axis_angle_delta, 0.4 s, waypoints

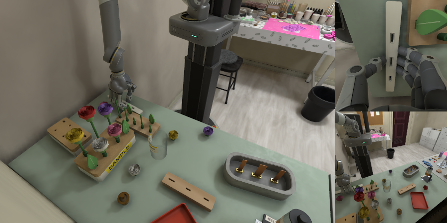R 498 -96 24, 0 0 -100, 99 10 0, 25, tips 0 -24 175, 30 24 178, 0 24 178, -30 25 178. Camera 885 583 683, -52 -48 -70, -68 74 0

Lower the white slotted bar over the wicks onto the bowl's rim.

position: 0.0 0.0 1.1; rotation: -0.67 -0.73 0.16 0.3; gripper: 1.0; thumb: 0.0 0.7 -0.2; index: 0.0 -0.5 -0.1; middle: 0.0 -0.5 -0.1; ring: 0.0 -0.4 -0.1
